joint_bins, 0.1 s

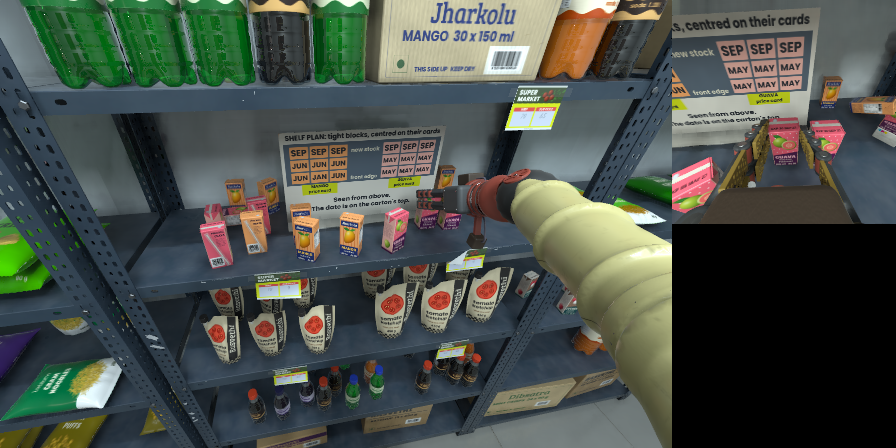R joints 26 -24 23 100 51 30 -59, 608 -163 100, 90 -1 -44, -1 -100 0, 45. Torso joints 37. Base. Head -10 32. Camera 62 175 400, 83 -15 -53, -17 -98 0

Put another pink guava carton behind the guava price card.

129 127 130 128 132 127 123 69 128 128 128 128 128 128
